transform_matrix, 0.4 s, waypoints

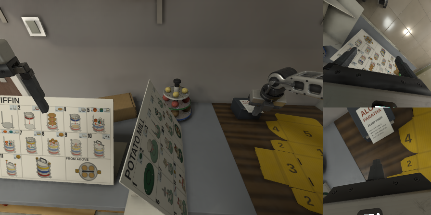R 403 -633 122, 25 -23 -94, -67 -74 0, 0. L 433 138 353, 0 0 -100, 0 100 0, 110. Base. Head -25 36. Camera 119 -37 520, 73 -34 -59, -42 -91 0
right matrix: 0.697 -0.671 0.251 0.403 -0.630 -0.741 -0.233 -0.633 0.342 0.004 -0.940 0.122; gripper: 0.000
left matrix: -1.000 -0.001 0.000 0.433 -0.001 1.000 -0.001 0.138 0.000 -0.001 -1.000 0.353; gripper: 0.110
base: 0.000 0.000 0.000
head: -0.438 0.628

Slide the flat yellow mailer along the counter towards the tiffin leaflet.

right matrix: 0.700 -0.650 0.297 0.393 -0.598 -0.760 -0.255 -0.677 0.392 0.000 -0.920 0.067
left matrix: -1.000 -0.001 0.000 0.433 -0.001 1.000 0.000 0.138 0.000 0.000 -1.000 0.353
head: -0.436 0.627
